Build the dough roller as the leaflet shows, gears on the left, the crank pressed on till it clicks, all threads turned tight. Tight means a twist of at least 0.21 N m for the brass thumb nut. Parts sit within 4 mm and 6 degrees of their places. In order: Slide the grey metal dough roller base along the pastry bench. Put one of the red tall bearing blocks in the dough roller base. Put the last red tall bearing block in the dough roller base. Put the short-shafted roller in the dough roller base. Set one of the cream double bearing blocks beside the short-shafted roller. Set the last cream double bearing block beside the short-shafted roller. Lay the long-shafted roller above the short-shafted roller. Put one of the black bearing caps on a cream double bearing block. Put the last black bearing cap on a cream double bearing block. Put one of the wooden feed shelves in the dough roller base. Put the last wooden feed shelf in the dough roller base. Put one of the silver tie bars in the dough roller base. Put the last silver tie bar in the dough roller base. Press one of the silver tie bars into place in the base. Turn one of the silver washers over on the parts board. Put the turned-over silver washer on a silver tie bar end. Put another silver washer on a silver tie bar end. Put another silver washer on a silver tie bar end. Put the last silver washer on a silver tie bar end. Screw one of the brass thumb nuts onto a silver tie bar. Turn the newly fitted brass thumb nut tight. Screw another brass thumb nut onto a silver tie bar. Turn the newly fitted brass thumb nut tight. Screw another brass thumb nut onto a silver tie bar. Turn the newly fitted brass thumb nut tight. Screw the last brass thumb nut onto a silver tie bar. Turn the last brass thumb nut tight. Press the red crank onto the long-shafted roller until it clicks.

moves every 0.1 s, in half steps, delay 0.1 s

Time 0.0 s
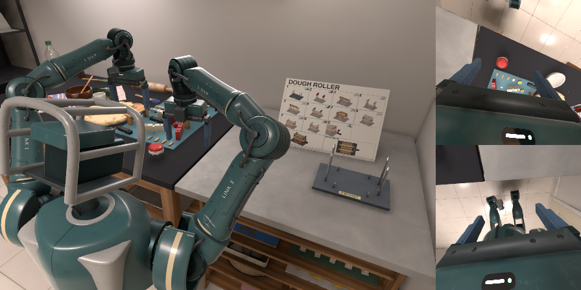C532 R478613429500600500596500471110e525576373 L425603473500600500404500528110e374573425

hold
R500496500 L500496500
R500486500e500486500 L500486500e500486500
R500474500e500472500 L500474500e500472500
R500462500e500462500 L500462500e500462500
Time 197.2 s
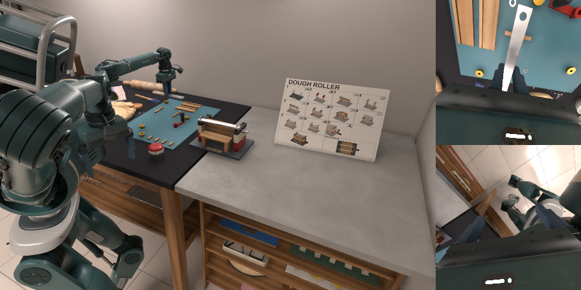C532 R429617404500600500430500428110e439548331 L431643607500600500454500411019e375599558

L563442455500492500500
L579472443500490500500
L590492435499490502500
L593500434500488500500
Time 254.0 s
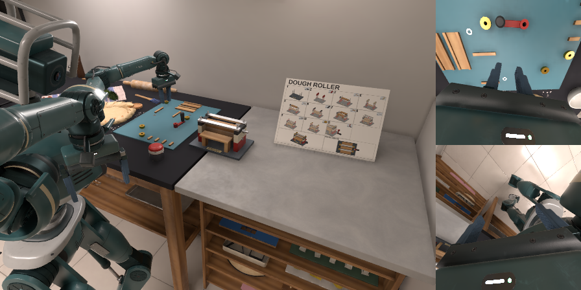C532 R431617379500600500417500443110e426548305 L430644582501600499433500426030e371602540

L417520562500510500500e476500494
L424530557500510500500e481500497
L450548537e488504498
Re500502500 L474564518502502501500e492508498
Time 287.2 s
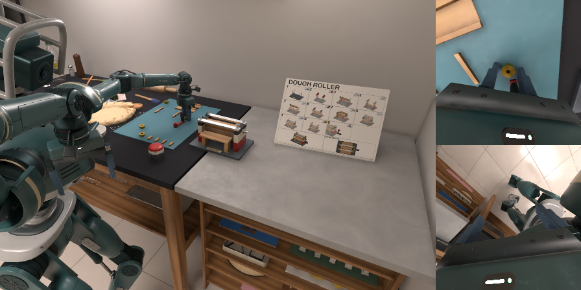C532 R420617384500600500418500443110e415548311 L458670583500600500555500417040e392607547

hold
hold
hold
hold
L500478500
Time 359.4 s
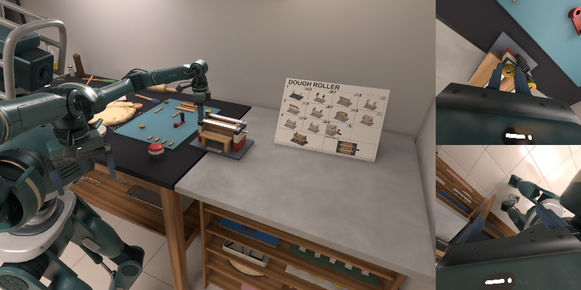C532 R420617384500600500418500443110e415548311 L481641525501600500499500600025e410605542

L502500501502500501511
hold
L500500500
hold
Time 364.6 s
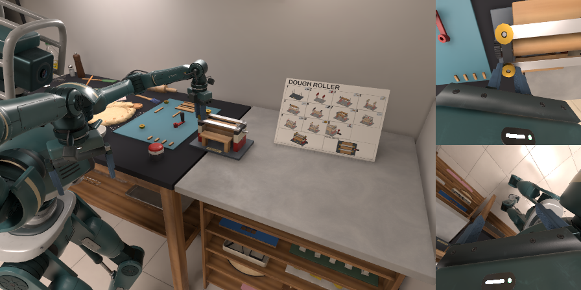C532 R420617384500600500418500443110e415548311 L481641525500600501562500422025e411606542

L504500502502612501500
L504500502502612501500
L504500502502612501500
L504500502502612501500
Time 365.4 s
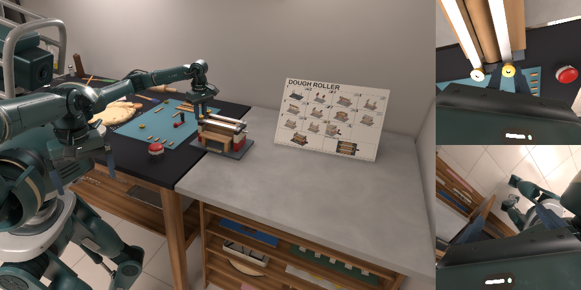C532 R420617384500600500418500443110e415548311 L481641526500600501417500445025e411606542

L503500499500612500500
L503500499502614501500
L503500499502614501500
L503500499502616501500
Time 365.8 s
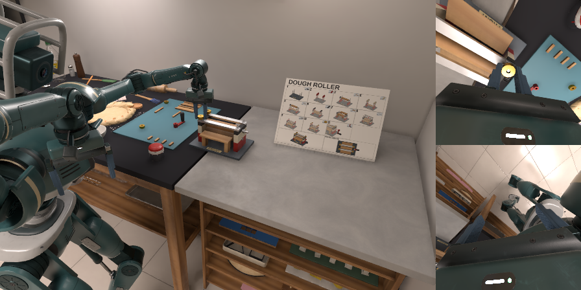C532 R420617384500600500418500443110e415547311 L481641526500600501403500523027e411606542

L503500499499614502500
L501502498499614502500
L501502498502604501500
L500500500502568501500
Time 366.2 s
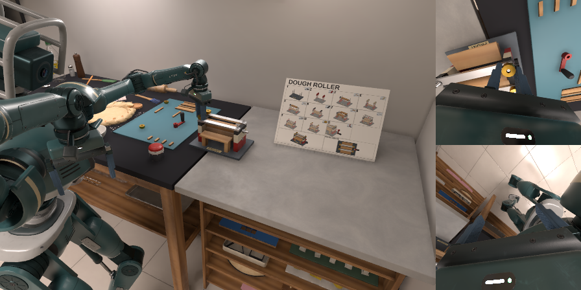C532 R420617384500600500418500443110e415547311 L481641526500600501451499587028e411606542

L500500500
hold
hold
hold
L500500500500506500500
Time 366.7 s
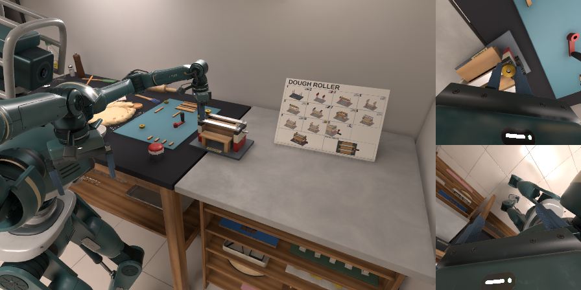C532 R420617384500600500418500443110e415547311 L481641526500600501469499595027e411606541

L500500500500532500500
L500500500500554500500e496492503
L500500500500540500500
L499500502502516501500
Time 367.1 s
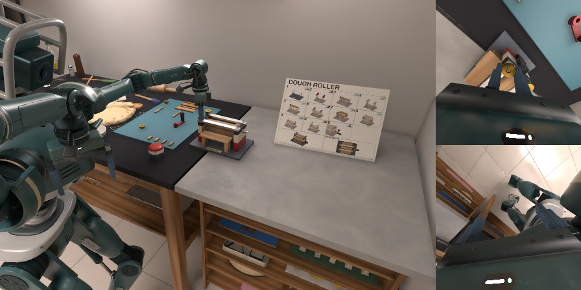C532 R420617384500600500418500443110e415548311 L481641525501600501494499600025e410605542

hold
hold
L500500500500502500511
hold
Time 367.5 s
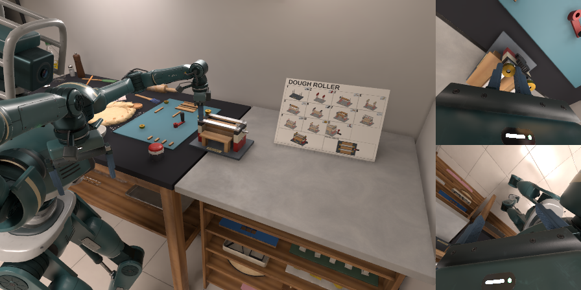C532 R420617384500600500418500443110e415548311 L481641525500600501496499600026e410605542

hold
L500500500
L500500500500492500500
L500500500500456500500
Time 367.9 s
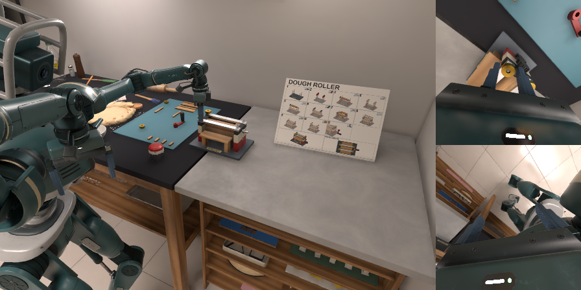C532 R420617384500600500418500443110e415548311 L481641526500600501496499600036e410605542

L500500500500418500500
L500500500501400498500
L500500500499396497500
L500502500498396499500
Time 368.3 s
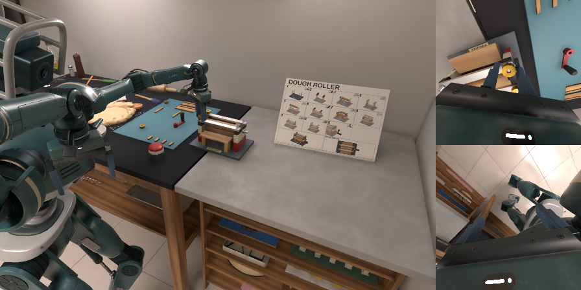C532 R420617384500600500418500443110e415548311 L481641526500600502440499580036e411605542

L500502500498394499500
L500500500500394500500
L500500500501396498500
L500500500499396497500
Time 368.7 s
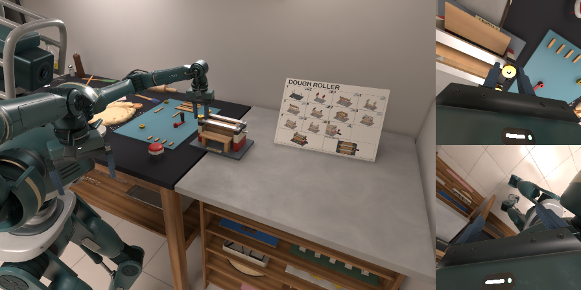C532 R420617384500600500418500443110e415548311 L481641526500600501401500513036e411606541

L500500500499396497500
L499500502498394499500e496492503
L500500500498402499500
L500498500500438500500
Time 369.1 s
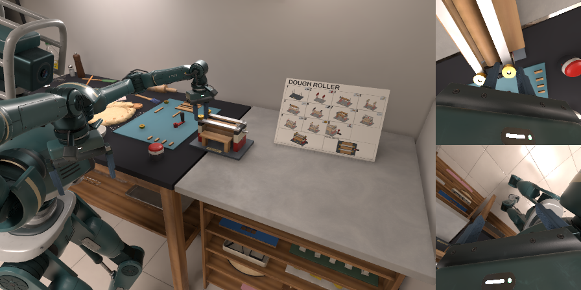C532 R420617384500600500418500443110e415548311 L481641526500600501420501440036e411606542

hold
L500500500500498500500
hold
hold
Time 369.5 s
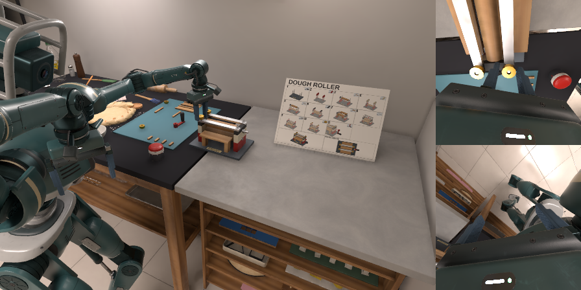C532 R420617384500600500418500443110e415548311 L481641526500600501432501427036e411605542

hold
L500502500500500500464
hold
L500500500
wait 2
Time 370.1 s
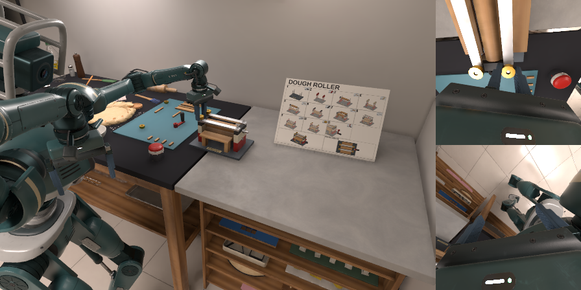C532 R420617384500600500418500443110e415548311 L481641525500600501432501427025e411605542

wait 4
L502500501501504498500
L502500501501530498500
L502500501500556500500
L501500503500546500500
hold
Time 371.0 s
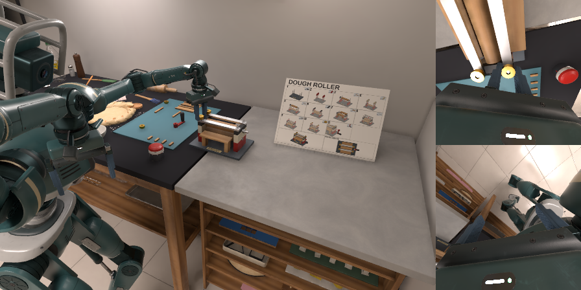C532 R420617384500600500418500443110e415548311 L481641525500600501419501441027e410605542

hold
hold
L502500501503504499515
hold
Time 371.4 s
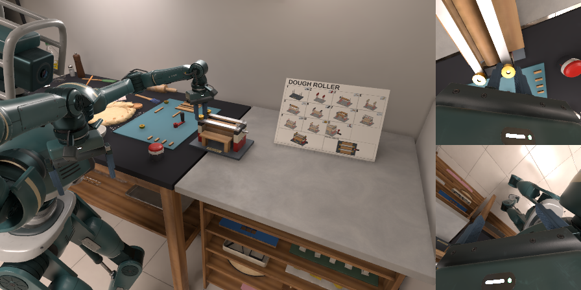C532 R420617384500600500418500443110e415548311 L481641525500600501415500447027e410605542

L502500501500502500500
hold
hold
hold
L500478500
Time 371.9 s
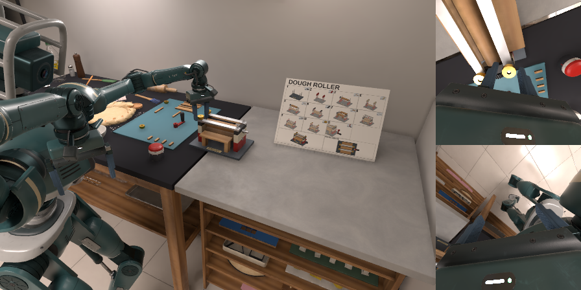C532 R420617384500600500418500443110e415548311 L481641526500600501414501448042e411605542

L496456503
L483450507500492500500
L465458515500482500500
L444476524500474500500
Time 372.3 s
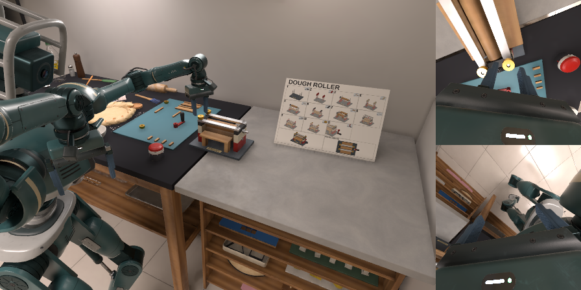C532 R420617384500600500418500443110e415548311 L480634526500600501415501447042e411604542

L429492530500468500500
L421500532500464500500
L421502532500462500500
L422500531497462501500
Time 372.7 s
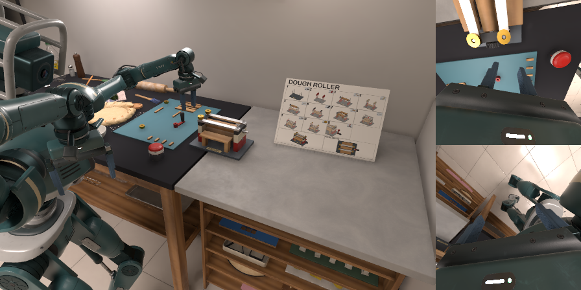C532 R420617384500600500418500443110e415548311 L465630532501600502430502429042e397602546

L423500533497464501500
L421500532499464502500
L421500532500462500500
L421500532500462500500
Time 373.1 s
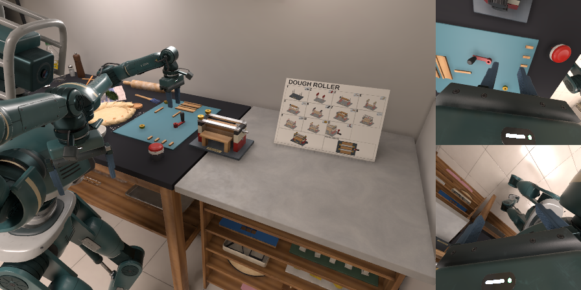C532 R420617384500600500418500443110e415548311 L449631539500600501452501412042e378601548

L423500533499464502500
L424502531499464502500
L424502531500464500500e419474474
L422500531498464499500e416460466
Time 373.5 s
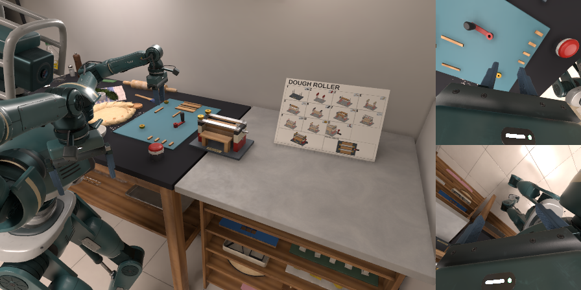C532 R420617384500600500418500443110e415548311 L432631547500600501479501402042e360598545

L421500532498464499500e420452459
L423504533500464500500e428458456
L426512532499464502500
L438536526499470502500
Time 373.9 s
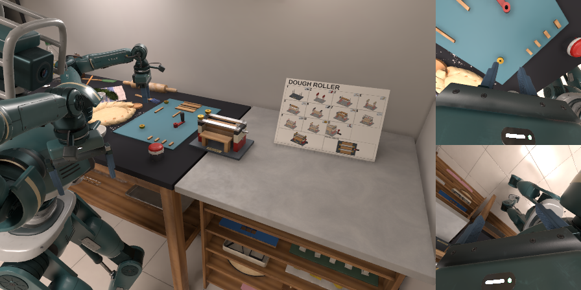C532 R420617384500600500418500443110e415548311 L415631554501600500506500400042e342589537

L456562519500478500500
L475580512500488500500
L491584504
L498584499e503512504
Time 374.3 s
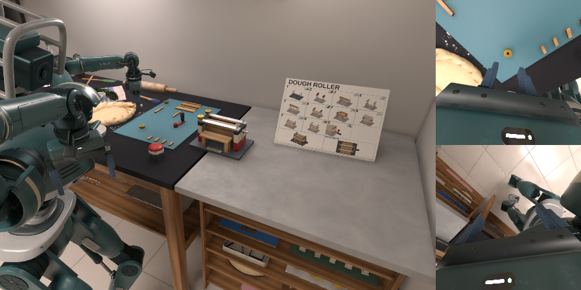C532 R420617384500600500418500443110e415548311 L404643558500600500523500403042e334588531

L501578498e503516506
L502560501
L500538500
L500518500
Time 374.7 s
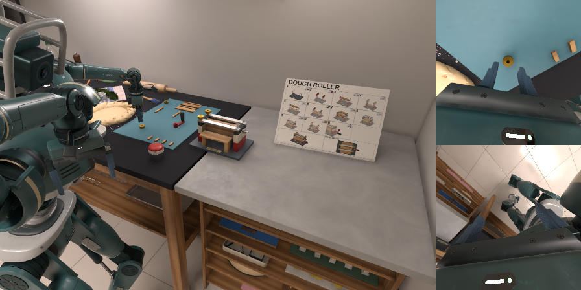C532 R420617384500600500418500443110e415548311 L404659558500600500523500403042e335590533

hold
L500500500
hold
L500502500
L500514500
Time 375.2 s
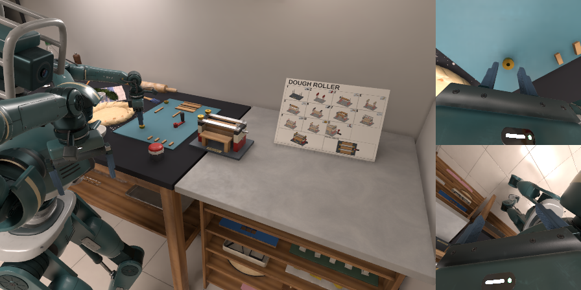C532 R420617384500600500418500443110e415548311 L404662558500600500523500403042e335590533

L499526502502498501500
L499528502
L498524499
L498520499
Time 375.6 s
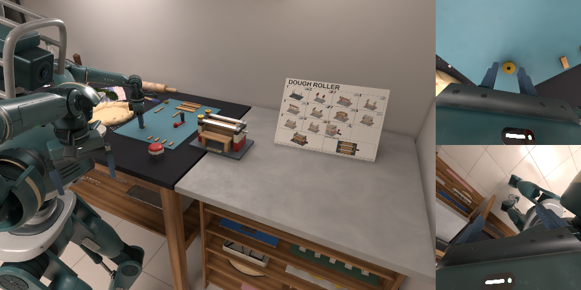C532 R420617384500600500418500443110e415548311 L404667558499600500524501403042e336590533

L500516500
L500510500
L500504500
hold
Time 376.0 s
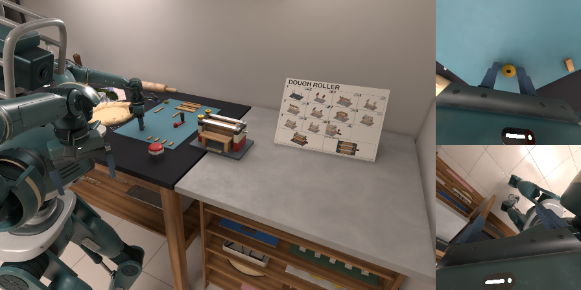C532 R420617384500600500418500443110e415548311 L404670558499600501524501403042e337591534

hold
L500500500500500500460
L500500500500500500460
L500500500500500500463
hold
